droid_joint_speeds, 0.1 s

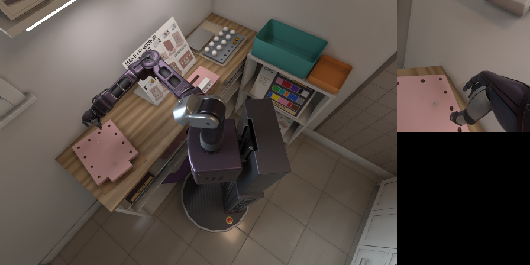R joints 97 58 -108 100 52 -51 76, 590 -254 960, 15 12 -98, 96 -24 11, 33, tips 12 8 104, 13 70 105, 5 37 62, -8 34 55, -18 33 50. Torso joints 652. Base. Camera 85 235 1817, 0 -43 -90, -100 7 -4

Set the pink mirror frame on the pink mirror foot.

[0.09, -0.06, -0.04, -0.38, 0.75, 0.44, -1.29, 0.60, 0.000, 0.000, 0.000, 0.000, 0.000, 0.000, 0.000, 0.000, 0.000, 0.000, 0.000, 0.000, 0.000, 0.000, 0.000, 0.000, 0.000, 0.000, 0.00]
